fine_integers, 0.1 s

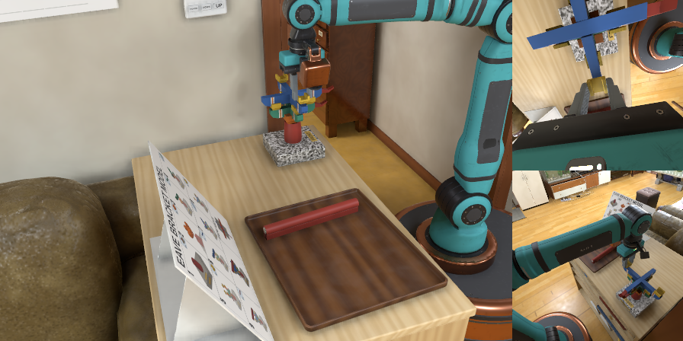R 576 -106 225, 0 0 -100, -100 5 0, 31. Camera 1067 1052 764, -24 -82 -53, -95 32 -6
57566,-10564,22450,-21673,22736,28,3132

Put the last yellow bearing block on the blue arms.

57576,-10600,22090,-21671,22728,27,2328
